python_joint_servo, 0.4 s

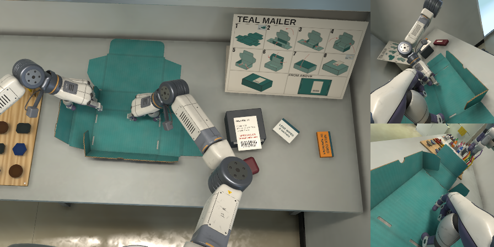R joints 60 21 -67 60 94 -67 -67, 608 -62 850, 0 0 -100, -4 100 0, 35, tips 16 13 122, 15 83 121, 6 43 74, -10 40 66, -22 39 60. L joints 80 38 -83 80 116 -65 -58, 581 106 998, -1 -6 -100, 3 100 -6, 46, tips 14 -5 123, 15 -89 124, 6 -44 74, -10 -40 66, -21 -39 60. Torso joints 743. Base. Camera 104 -216 2201, 34 1 -94, 4 -100 0
right.servo_j([1.041, 0.368, -1.175, 1.042, 1.641, -1.166, -1.168])
right.gripper.move(0.035)
right.move_thumb(0.016, 0.013, 0.122)
right.move_index(0.015, 0.083, 0.121)
right.move_middle(0.006, 0.043, 0.074)
right.move_ring(-0.010, 0.040, 0.066)
right.move_little(-0.022, 0.039, 0.060)
left.servo_j([1.389, 0.660, -1.450, 1.389, 2.021, -1.134, -1.020])
left.gripper.move(0.046)
left.move_thumb(0.014, -0.005, 0.123)
left.move_index(0.015, -0.089, 0.124)
left.move_middle(0.006, -0.044, 0.074)
left.move_ring(-0.010, -0.040, 0.066)
left.move_little(-0.021, -0.039, 0.060)
torso.move(0.743)
base.move(0.000, 0.000, 0.000)

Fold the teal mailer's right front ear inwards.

right.servo_j([1.052, 0.563, -1.169, 1.417, 1.545, -1.077, -0.747])
right.gripper.move(0.029)
right.move_thumb(0.016, 0.016, 0.108)
right.move_index(0.016, 0.076, 0.107)
right.move_little(-0.021, 0.039, 0.060)
left.servo_j([1.331, 0.443, -1.483, 1.122, 1.956, -1.110, -1.090])
left.gripper.move(0.047)
left.move_thumb(0.015, -0.004, 0.123)
left.move_middle(0.006, -0.043, 0.074)
